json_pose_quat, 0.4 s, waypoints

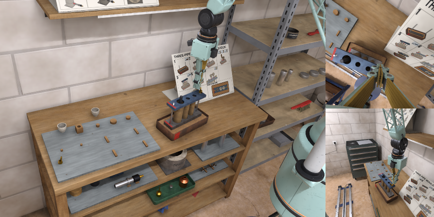R 643 160 206, -1 0 -100, 43 -90 0, 0. Camera -273 1015 947, 65 -47 -59, -51 -85 11
{"arm": {"position": [0.643, 0.160, 0.206], "rotation": [0.001, 0.976, 0.220, -0.007], "gripper": 0.000}}

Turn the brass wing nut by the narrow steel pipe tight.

{"arm": {"position": [0.613, 0.124, 0.207], "rotation": [0.000, 0.976, 0.220, -0.003]}}
